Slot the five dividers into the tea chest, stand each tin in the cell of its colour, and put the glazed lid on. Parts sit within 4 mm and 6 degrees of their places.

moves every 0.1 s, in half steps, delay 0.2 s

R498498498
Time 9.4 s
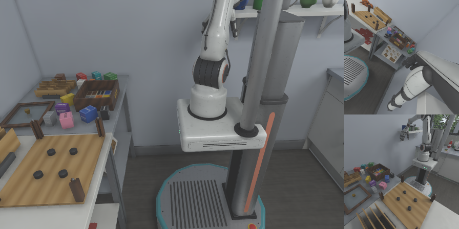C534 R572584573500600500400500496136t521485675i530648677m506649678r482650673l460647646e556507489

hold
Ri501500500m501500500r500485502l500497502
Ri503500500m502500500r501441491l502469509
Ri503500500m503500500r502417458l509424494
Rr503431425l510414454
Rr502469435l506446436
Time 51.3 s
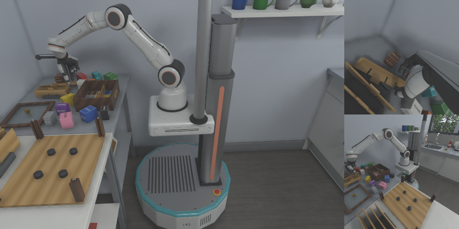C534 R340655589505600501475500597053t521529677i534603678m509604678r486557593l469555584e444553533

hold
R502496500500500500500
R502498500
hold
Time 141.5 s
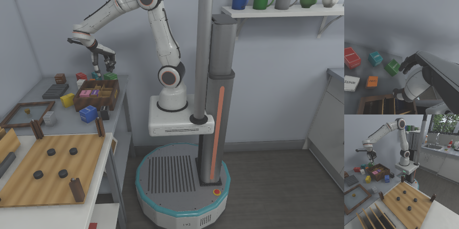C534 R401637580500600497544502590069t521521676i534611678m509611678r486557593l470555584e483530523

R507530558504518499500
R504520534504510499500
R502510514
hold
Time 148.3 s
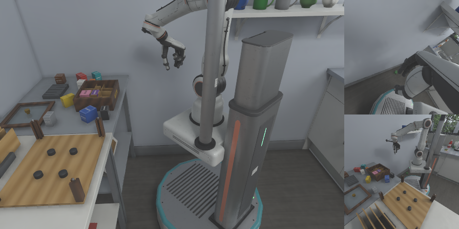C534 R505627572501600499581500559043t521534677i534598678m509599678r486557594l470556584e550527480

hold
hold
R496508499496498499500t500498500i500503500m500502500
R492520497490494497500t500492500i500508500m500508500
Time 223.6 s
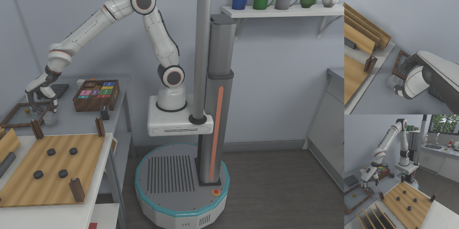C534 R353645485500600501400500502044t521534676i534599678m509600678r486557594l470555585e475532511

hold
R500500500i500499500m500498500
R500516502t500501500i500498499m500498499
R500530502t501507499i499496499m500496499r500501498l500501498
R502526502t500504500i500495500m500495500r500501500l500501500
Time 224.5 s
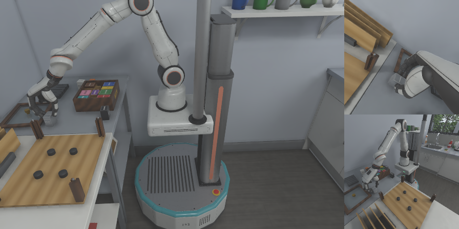C534 R353650485500600501400500502032t522539676i534593678m509593678r486558594l470556584e473533510

R502496504t502520495i499491498m499490497r500500496l501501496
R508480513502508500500i499490498m500490497r500500496l501501496
R516460530502520500500t501518495m500489496r500500496l501501496
R527426555500538502500t501519495i499490497r500500496
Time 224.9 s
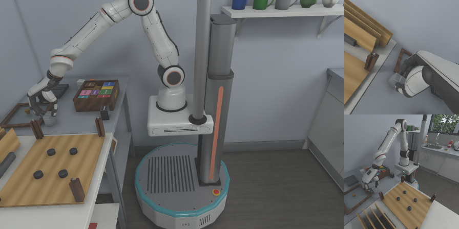C534 R353650485500600501400500502028t522543676i533592678m509592677r486557590l470556581e473533510

R540402578500554502500r499501496l500501497
R548404597500566500500
R554428608502574498500r500501496l500501497
R554458612502578498500
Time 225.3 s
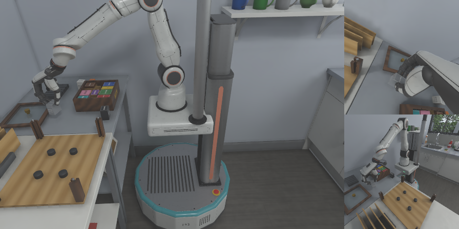C534 R358636496499600501404499528028t522542676i533591677m509591677r486558585l470557577e484529513

R554482610502580498500r500501497l500501497
R554498610504578498500
R554502610504578498500r499502498
R551510602503572496500
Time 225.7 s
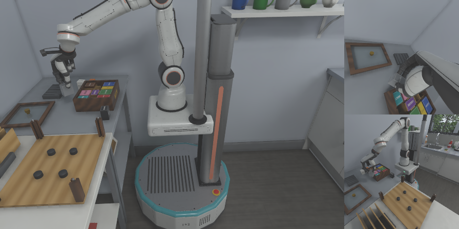C534 R370625519499600499435500576028t522542676i533591677m509591677r486558581l469558574e493528516

R546516591503564496500
R533516566503546496500
R519510540504528498500
R510506517504514498500
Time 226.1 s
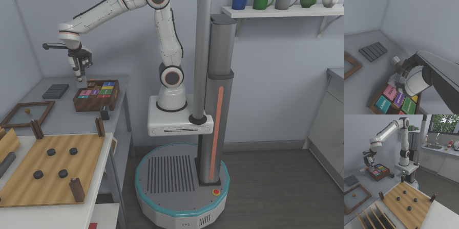C534 R381627541499600500483500599028t522542676i533591677m509591677r486560580l469559572e490528517

R505502505
hold
hold
hold
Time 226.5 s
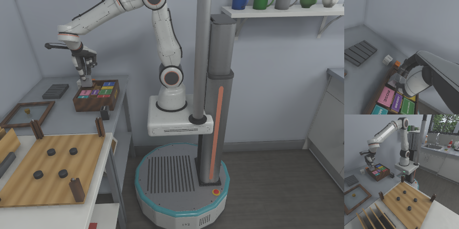C534 R384629546500600501497499600028t522542676i533591677m509591677r486560580l469559572e487528517

hold
R500500500
hold
hold
hold
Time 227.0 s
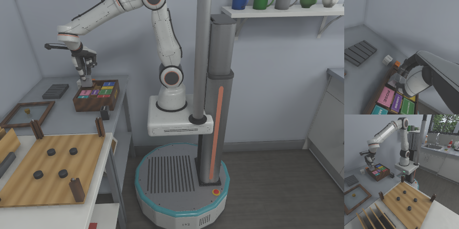C534 R384629546501600502496498600028t522542676i533591677m509591677r486560580l469559572e487528517

R500502502498498500500
R500506502496498501500
R500514502
R500522500
R502534500
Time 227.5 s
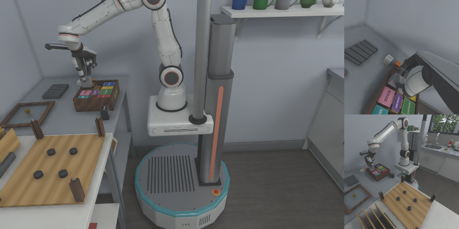C534 R383630547500600500496500600028t522542676i533591677m509591677r486560580l469559572e487528517

R502542500
R502540500
R502534500t501515496i499493498m500493497r500501500
R502520500t500505499i500498499m500497499
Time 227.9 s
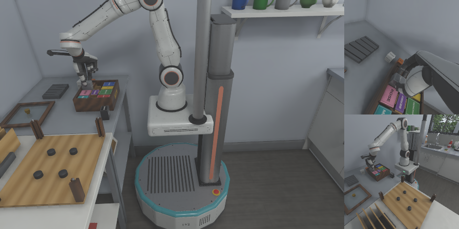C534 R383638546501600500495500600028t522542676i533591677m509591677r486560580l469559572e484529517

R500510500t500499500i500501500m500501500r500499500
Rt500499500i500501500m500501500r500499500
Rt500499500i500502500m500502500
R502498502t500498500i500502500m500502500
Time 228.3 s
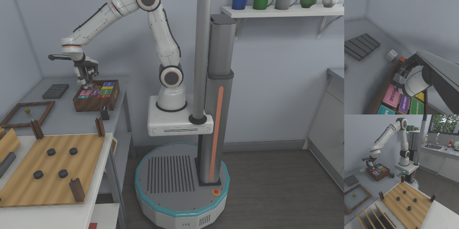C534 R383643546500600500496500600031t521541676i534593677m509592678r486560580l469559572e481530517

hold
Rt500498500m500502500r500499503l500499502
Rt500498500r500498509l501497508
R500490502t500494500i500506500m500506500l500499506
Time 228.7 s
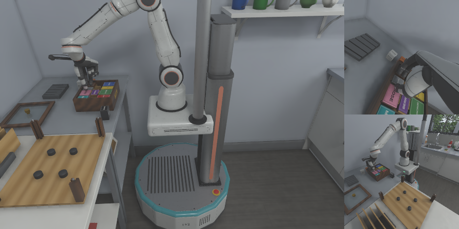C534 R383643546500600500496500600035t521539676i534595677m509595678r486559580l469559572e481530517

R499476504t500493500m500506500r500499504l500499503
R490470519500502500500r500500503l500500502
R475476541500506500500i500502500r500500503l501500502
R456488568500510500500r500500503l501500502
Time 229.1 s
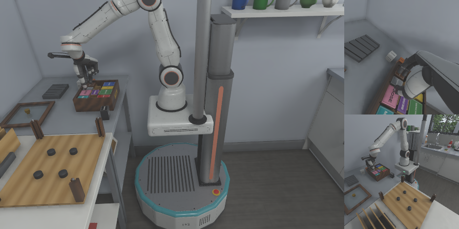C534 R383640547500600500495500600045t521534676i534599677m509600678r486557588l469557579e482529517

R445500590500514500500r500500503l501500502
R440514598500516500500r500500503l500500502
R441528594502514500500l500500502
R451534579502512502500l500499502
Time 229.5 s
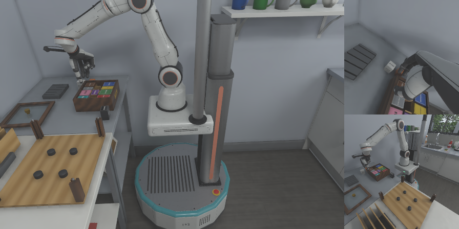C534 R373638563501600499504501600049t521531676i534601677m509601678r486557592l470557582e473532520

R468528552502508502500
R485514526502504504500l501499501
R495504509
hold
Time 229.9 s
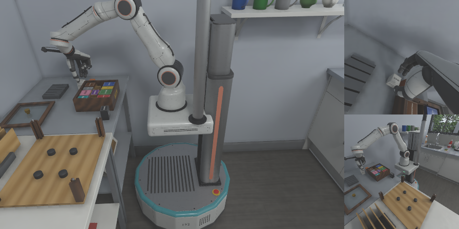C534 R364645578502600499512501599049t521531676i534601677m509602678r486557594l469556584e458540526

hold
R502498500502500500500
hold
R502508498i500501500
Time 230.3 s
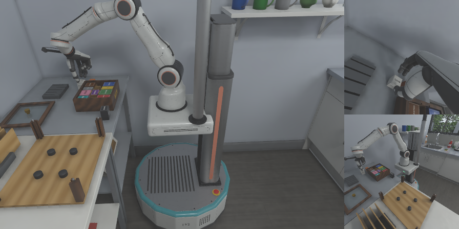C534 R363645579501600500512500599049t521531676i534601677m509602678r486557594l470555584e457540527

R502524498t500505499i500499500m499497499r500500499l500500499
R502530500t500501500m500498500r499500500l500500501
R502520500t500506501i500494501m500493501l500500501
R502506500t500509501i500490501m500490501
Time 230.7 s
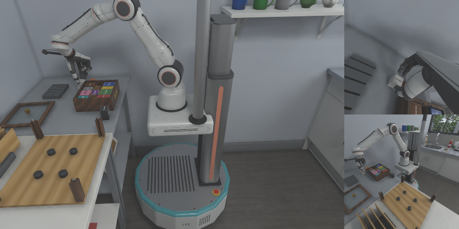C534 R363648579501600500513500599046t521533676i534601677m509600677r486557593l470555584e456541527

Rt500510500i500489500m500494500
Rt500500499i500494500r501500500
Rt500506498i499497499m500496498r501500499l501500499
Rt502515496i499494498m499492497r500500496l501501497
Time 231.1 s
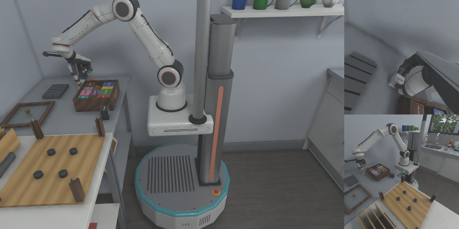C534 R363650579501600500512500599034t521538677i534593679m509593679r485557594l470555585e455541527

Rt503524494i498491497m499489496l501501496
R500490500t503524494i499489497r500500496l501501496
R500472500t502523494r500500496l501501496
R504444498500502500500m500489496r500500496
